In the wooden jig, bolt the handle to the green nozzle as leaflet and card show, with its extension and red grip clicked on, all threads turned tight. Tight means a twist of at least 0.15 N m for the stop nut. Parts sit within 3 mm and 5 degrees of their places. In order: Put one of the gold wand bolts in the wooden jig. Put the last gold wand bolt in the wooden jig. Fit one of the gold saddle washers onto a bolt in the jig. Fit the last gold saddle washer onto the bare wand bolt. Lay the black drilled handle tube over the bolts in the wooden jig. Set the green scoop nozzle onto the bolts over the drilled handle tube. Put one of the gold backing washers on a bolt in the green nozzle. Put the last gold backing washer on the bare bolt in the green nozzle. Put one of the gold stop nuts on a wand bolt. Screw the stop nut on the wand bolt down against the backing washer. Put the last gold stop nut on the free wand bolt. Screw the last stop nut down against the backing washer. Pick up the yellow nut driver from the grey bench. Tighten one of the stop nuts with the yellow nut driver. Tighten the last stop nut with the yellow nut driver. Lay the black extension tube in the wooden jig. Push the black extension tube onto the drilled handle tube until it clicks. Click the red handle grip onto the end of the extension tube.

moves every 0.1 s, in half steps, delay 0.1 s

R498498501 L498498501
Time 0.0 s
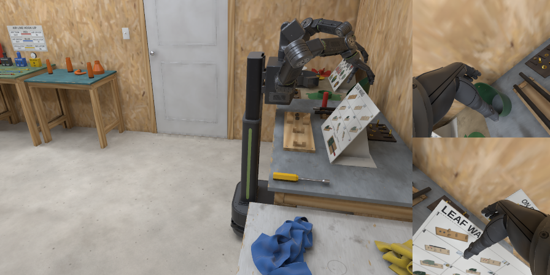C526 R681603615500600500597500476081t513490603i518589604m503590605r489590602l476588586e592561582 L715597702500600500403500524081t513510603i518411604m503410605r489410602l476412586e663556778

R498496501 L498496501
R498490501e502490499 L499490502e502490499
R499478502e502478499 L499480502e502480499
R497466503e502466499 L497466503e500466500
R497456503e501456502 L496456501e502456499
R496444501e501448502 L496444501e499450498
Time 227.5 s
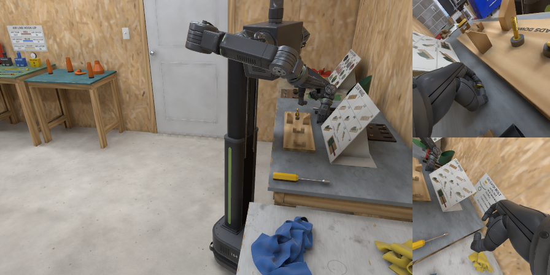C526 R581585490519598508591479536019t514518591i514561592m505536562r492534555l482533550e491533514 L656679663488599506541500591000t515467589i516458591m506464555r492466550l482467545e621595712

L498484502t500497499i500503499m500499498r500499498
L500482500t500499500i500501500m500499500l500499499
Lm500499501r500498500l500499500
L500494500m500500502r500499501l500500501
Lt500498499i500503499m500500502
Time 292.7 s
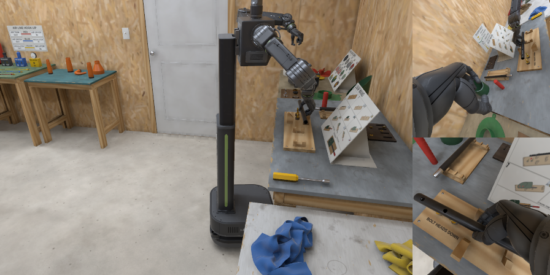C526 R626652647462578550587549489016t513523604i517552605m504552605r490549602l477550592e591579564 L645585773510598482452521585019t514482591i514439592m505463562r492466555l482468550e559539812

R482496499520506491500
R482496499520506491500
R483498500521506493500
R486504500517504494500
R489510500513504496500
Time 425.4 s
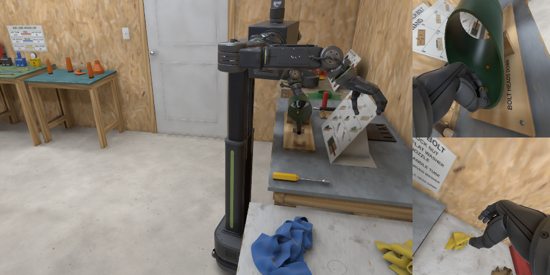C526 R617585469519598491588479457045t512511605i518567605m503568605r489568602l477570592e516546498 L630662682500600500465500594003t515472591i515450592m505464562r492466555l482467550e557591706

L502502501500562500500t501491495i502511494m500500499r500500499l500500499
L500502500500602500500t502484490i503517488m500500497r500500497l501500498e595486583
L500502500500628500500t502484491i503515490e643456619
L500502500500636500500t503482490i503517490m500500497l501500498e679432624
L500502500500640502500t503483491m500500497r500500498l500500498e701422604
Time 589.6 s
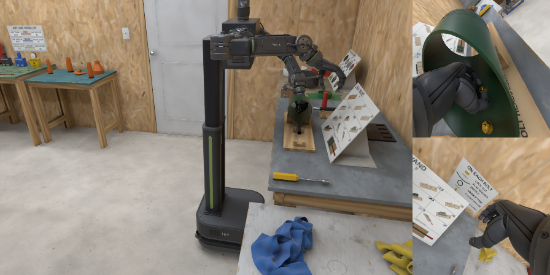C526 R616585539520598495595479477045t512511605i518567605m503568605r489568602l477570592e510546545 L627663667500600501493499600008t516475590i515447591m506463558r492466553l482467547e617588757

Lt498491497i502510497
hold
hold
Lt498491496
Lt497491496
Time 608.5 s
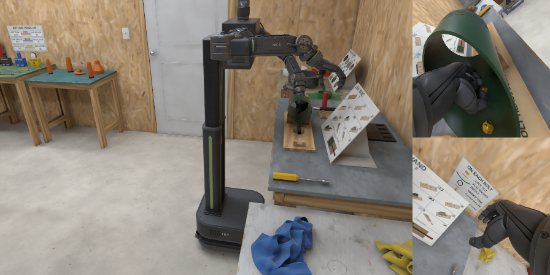C526 R616585539520598495595479477045t512511605i518567605m503568605r489568602l477570592e510546545 L627663667500600501493499600006t514474589i518448591m506463558r492466553l482467547e617588757

Lt503501500i497499500
Lt503501500
Lt502498500i499502500
Lt501495499i501507499
Lt500491498i502510498
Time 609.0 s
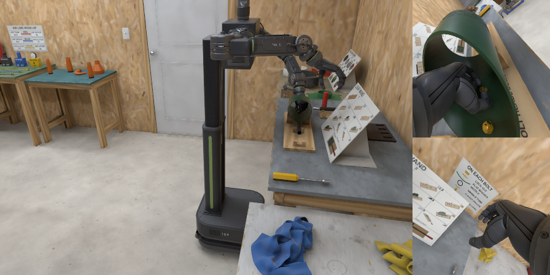C526 R616585539520598495595479477045t512511605i518567605m503568605r489568602l477570592e510546545 L627663667500600501493499600008t517475589i515447591m506463558r492466553l482467547e617588757

Lt498491498i502510497
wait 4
Lt499493496
hold
hold
hold
Lt500492496
Lt500496498i500503498
Lt500501499i499498499
Lt500503499i499495499
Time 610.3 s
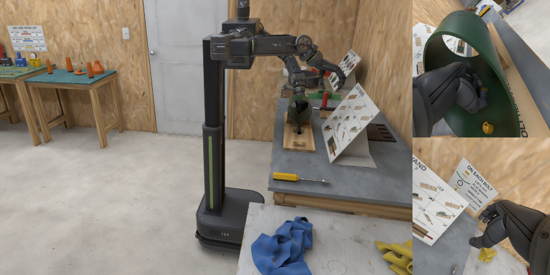C526 R616585539520598495595479477045t512511605i518567605m503568605r489568602l477570592e510546545 L627663667500600501493499600003t515472590i516451592m506463558r492466553l482467547e617588757

hold
hold
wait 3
Lt499501501i499499501m500501502r500500502l500500501
Lm499501504l500501502
hold
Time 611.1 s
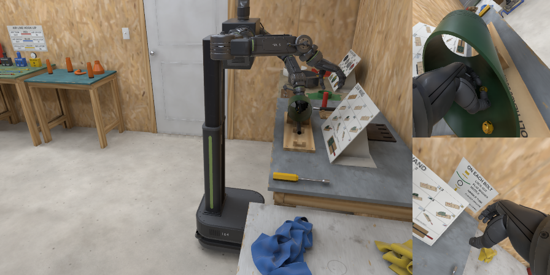C526 R616585539520598495595479477045t512511605i518567605m503568605r489568602l477570592e510546545 L627663667500600501493499600008t515475590i515446591m506463560r492466554l482467548e617588757

Rt500499500i500502500m500498499 Lr500500501l500500501
Rt500494501i498508501m501487494r500492497l501497500 Ll500500501
Rt500487500i497513500m501476481r501474486l502483497
Rt501482499i496517499m502473467r502467469l506465482
Rt501485498m501482466r502475460l505468467
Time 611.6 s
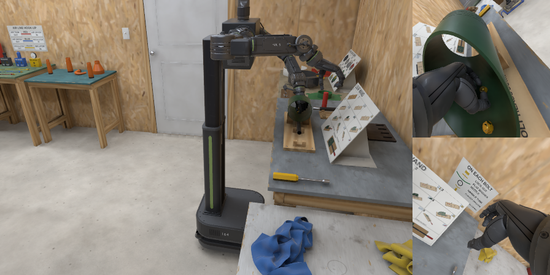C526 R616585539520598495595479477049t512502605i516578606m504549593r490551594l478559591e510546545 L627663667500600501493499600009t514476590i514445592m505464562r492466555l482467550e617588757

Ri498508498m501492480r501490468l504481464
Rt500496499r501498486l501496478
Rm500500495
Rt499500500i500499500m500500496r500500498l500501496 Lt500499500i500501500
R494508490488506504500t500506501i500493501r500501497 L500482506
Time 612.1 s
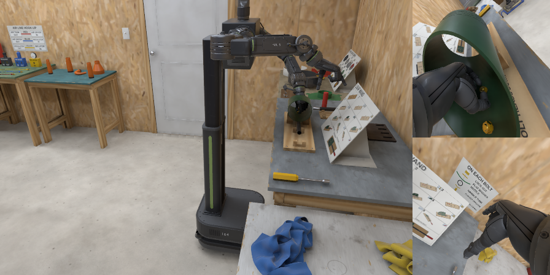C526 R616585539520598495595479477060t513490603i513588604m505537564r492533558l482532553e510546545 L627663667500600501493499600009t514476590i514445592m505464562r492466555l482467550e617588757

R485520474472512513500t500511501i500488501 L500456514
R477534457454516517500t500511501i500490500l500500499 L507428534500496500500
R472542445443518520500t500512500 L516410558500492500500
R466550441432514518500t500511500i500493499 L528400581502486502500
R462554441428510514500t500505500i500497500 L539396599502480502500
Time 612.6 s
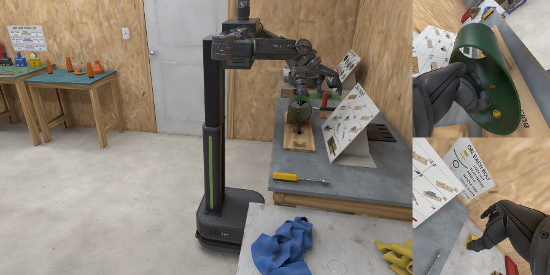C526 R612591530509594468595482473039t513504605i513574606m505536562r492534555l482533550e511546545 L629651673500600501490499600008t515475590i515446592m505464562r492466555l482467550e616582763

R455560451426500510500t499500500i499500500 L547396607502476502500
R443564464426490506500t500499500i500499500 L553396607502472502500
R432564484428478504500t500505500i500493500m500500499l500500499 L557394600502470500500
R424564502432470502500t501512499i501487499m500500497r500500498l500500498 L561392594500468498500
R421560522438462502500t500501500i500499500m501500500r499500500l501500500 L565388590496466496500
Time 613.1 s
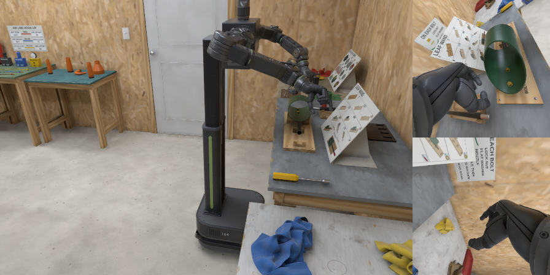C526 R601604520506565425597477488030t513509605i513567606m505537562r492534555l482533550e509545546 L640629695500600502471498596008t515475590i515446592m505464562r492466555l482467550e606565780

R421556536442456504500t500498500m500500501r500500501l500500501 L566386588494464496500
R421552544446450505500r500500501l500500501 L565386590492462494500
R421554546450446505500 L561386594490462492500
R423560540456440509500 L557390600486462490500
R425566530462438513500 L551392603482462489500
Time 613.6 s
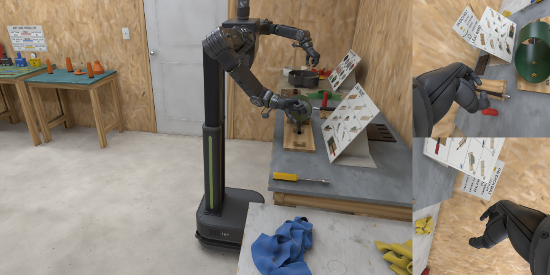C526 R585615527534531411594484530030t513510605i513568605m505537562r492534555l482533550e505543547 L654604714504600497447505584008t515475590i515446592m505464562r492466555l482467550e593555790

R432576514467436519500 L543400601480464487500
R438584496471436525500 L537410593482468485500
R447590477475438531500 L526436569486476488500
R459592463479438537500 L513464540
R469592453483442542500
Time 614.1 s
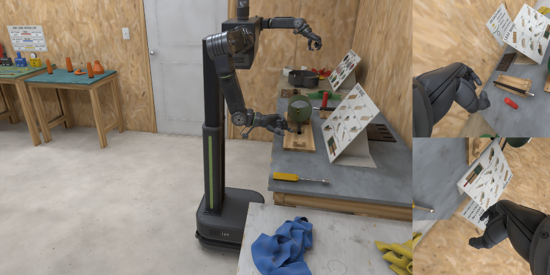C526 R573631528569521430570509571030t513510605i513568605m505537562r492534555l482533550e508545546 L663586732515598486430520568008t515475590i515446592m505464562r492466555l482467550e579550795

R477592447485446546500
R481594447487450552500 L500500500
R483596448489456554500
R485592460493470546500
R489584476495484528500
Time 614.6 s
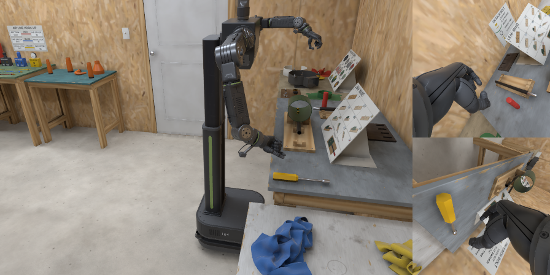C526 R568653518580542458529534589030t513510605i513568605m505537562r492534555l482533550e516555543 L663585733515598485429521568008t515475590i515446592m505464562r492466555l482467550e578550795

R496560490
R498532500
hold
hold
R498498502500500502500
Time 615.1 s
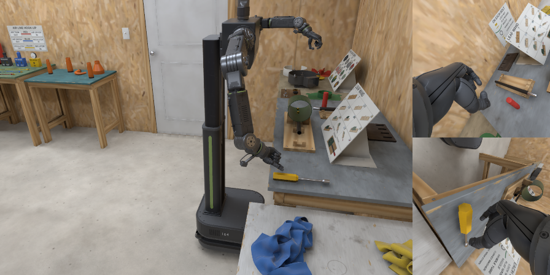C526 R568663516578549461522537590030t513510605i513568605m505537562r492534555l482533550e521564543 L663585733515598485429521568008t515475590i515446592m505464562r492466555l482467550e578550795

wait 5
R500498502
hold
hold
R500500500
hold
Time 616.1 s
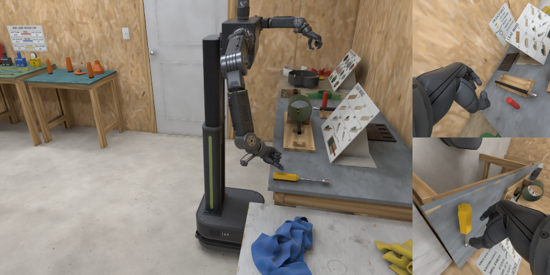C526 R568663516578549461522538590030t513510605i513568605m505537562r492534555l482533550e520564543 L663585733515598485429521568008t515475590i515446592m505464562r492466555l482467550e578550795

hold
hold
R492510500500496498500
R486522500500492498500
R486534500500492500500
R490538500
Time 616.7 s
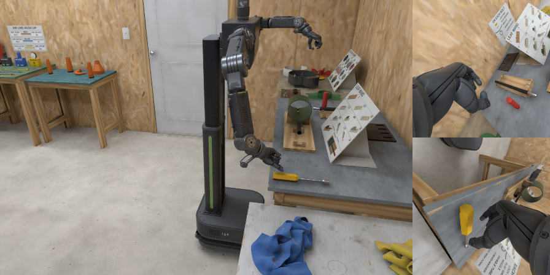C526 R567664516579549462520537591030t513510605i513568605m505537562r492534555l482533550e521566543 L663585733515598485429521568008t515475590i515446592m505464562r492466555l482467550e578550795

R496538500500498500500
R498536500e520540509
R498526502e518526507
hold
hold
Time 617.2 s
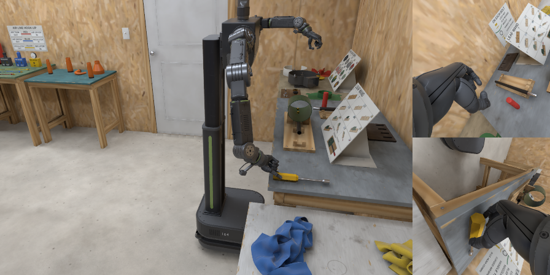C526 R566672516580549464518537591030t513510605i513568605m505537562r492534555l482533550e525575545 L663585733515598485429521568008t515475590i515446592m505464562r492466555l482467550e578550795

hold
hold
Rt500504500i500497500
Rt500506500i500495500
Rt500506500
Rt500505500i500495500
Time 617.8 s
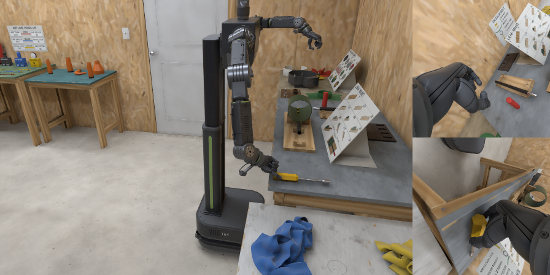C526 R566673516579549464518537591026t513512605i513566605m505537562r492534555l482533550e526575545 L663585733515598485429521568008t515475590i515446592m505464562r492466555l482467550e578550795

Rt500504500i500495500
Rt500504500i500495500
Rt500504500i500494500
Rt500505500i500494500
Rt500501500i500498500
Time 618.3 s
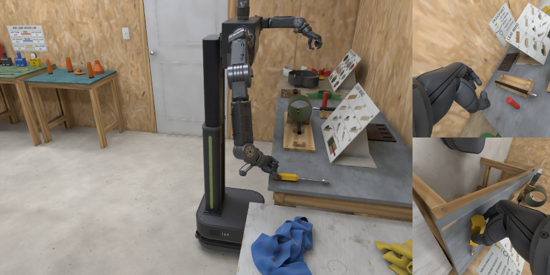C526 R566673516579549464518537591017t513519605i513559606m505536562r492534555l482533550e526575545 L663585733515598485429521568008t515475590i515446592m505464562r492466555l482467550e578550795

Rt501517495i502483494m500500499r500500499l500500499
Rt503533486i505468485m500500497r500500497l500500498
Rt505543476i508459475l501500498
Rm500500497l501501498
Rt506542476i508459474m500500497r500500498l501501498
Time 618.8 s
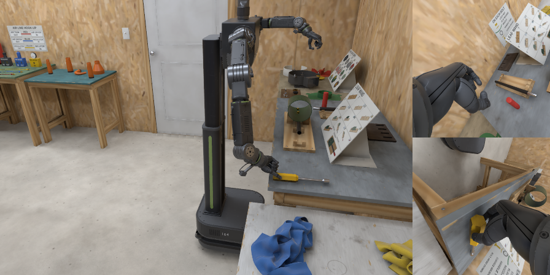C526 R566673516579549464518537591013t513521604i513557605m505537560r492534553l482533548e526575545 L663585733515598485429521568008t515475590i515446592m505464562r492466555l482467550e578550795

Rt506540478r500500498
Ri509456473m500500497r500500498l500500498
hold
Rm500500498r500500498l500500498
Rm500500498r500500498
R498484502
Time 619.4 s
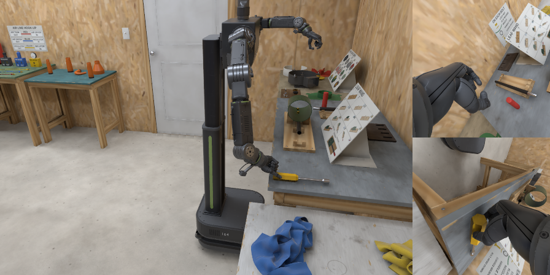C526 R566673516579549464518537591011t512524604i512559605m505537555r492534550l482534545e526575545 L663585733515598485429521568008t515475590i515446592m505464562r492466555l482467550e578550795

R500460502m500501498r500501498l500501498
R504444508502506494500
R512444516506516484500
R519452525507524476500
R523462529509530470500r499501499
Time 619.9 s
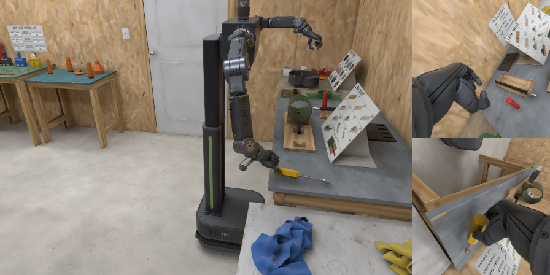C526 R567666517580547462523536591012t513524604i512559605m505538553r492535548l482535543e522567543 L663585733515598485429521568008t515475590i515446592m505464562r492466555l482467550e578550795

R527468533509530468500
R529472535511532468500
R531472537511532470500
R533472539513534472500
R535472543513536474500
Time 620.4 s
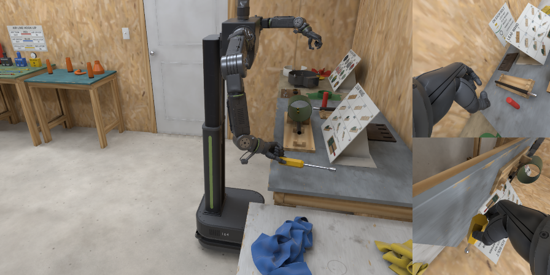C526 R574658523578533446549521584012t513524604i512559605m505538553r491535547l482535543e520565543 L663585733515598485429521568008t515475590i515446592m505464562r492466555l482467550e578550795

R537472545517536478500
R539472545517536480500
R539470545519536479500
R541470547519536481500
R543466549524536487500
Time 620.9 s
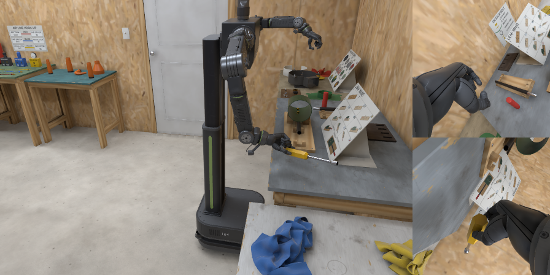C526 R582652532566528430573502569012t514524604i512559605m505538553r491535547l482535543e521565543 L663585733515598485429521568008t515475590i515446592m505464562r492466555l482467550e578550795

R545464551526534491500
R545462551528534493500
R547462553530532495500
R549462553532532497500
R551460553532528499500t503538479r500501500
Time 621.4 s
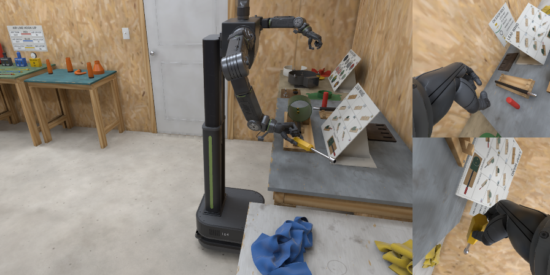C526 R591645542548539421588485546012t514524604i512559605m505538553r491535547l482535543e522565543 L664585733515598485429521568008t515475590i515446592m505464562r492466555l482467550e578550795

R553458553534526503500
R553456553536522507500
R554456555538520509500
R554454557540518511500
R554454557540516513500
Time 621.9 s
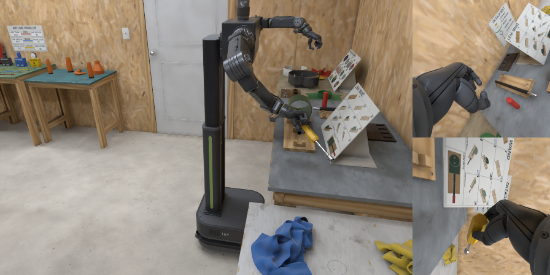C526 R603638553530560426595479522012t513524604i512559605m505538553r491536547l482535543e525565543 L663585733515598485429521568008t515475590i515446592m505464562r492466555l482467550e578550795

R556454556540510515500
R556454558540506517500
R554452559542504517500
R554450561543502519500e548500501
R552450563543500519500e552496501
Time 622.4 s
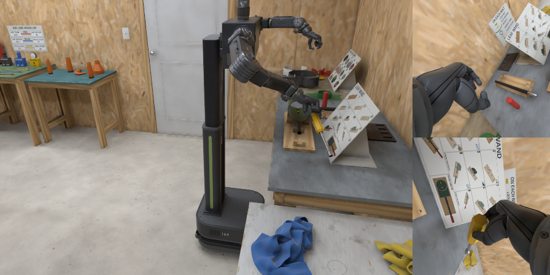C526 R615629566517583446599486508012t513524604i512559605m505538553r491536547l482535543e531565542 L664585733515598485429521568008t515475590i515446592m505464562r492466555l482467550e578550795

R552450565541496521500
R550448567541492521500
R550448567541488521500
R550444571541486519500
R548444575541486519500
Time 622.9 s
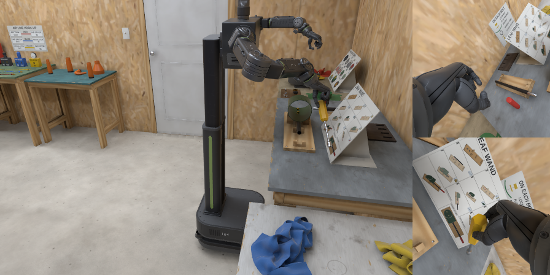C526 R626619581504596474600499509012t513524604i512559605m505538553r491536547l482535543e543565543 L664585733515598485429521568008t515475590i515446592m505464562r492466555l482467550e578550795

R546442579539484519500
R544440581537482519500
R540436585537478519500
R537434591535476519500
R531432595534476517500e581492532
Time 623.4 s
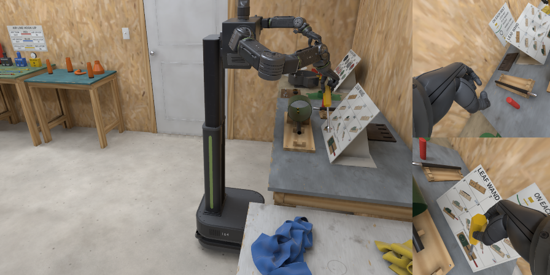C526 R636607598491600502597509522012t512524604i512559605m505538553r491536547l482535543e558565546 L664585733515598485429521568008t515475590i515446592m505464562r492466555l482467550e578550795

R523432597532478517500
R515432600530478515500
R505432602528478513500
R497432604526476511500e565480538
R491434604524478509500e561470538
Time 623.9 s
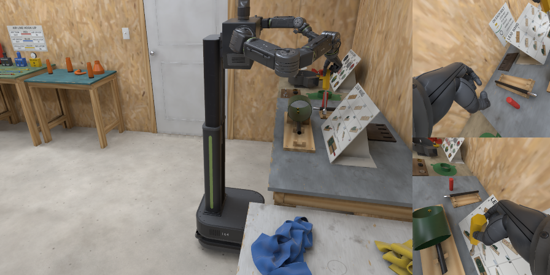C526 R641593620476595522590513541012t512524604i512559605m505538553r491536547l482535543e574564553 L664585733515598485429521568008t515475590i515446592m505464562r492466555l482467550e578550795

R487438606522478507500e559476542
R485446610520480507500e559488548
R483456615518482506500e560496554
R481468617516484504500e556498554
R477486617516486502500
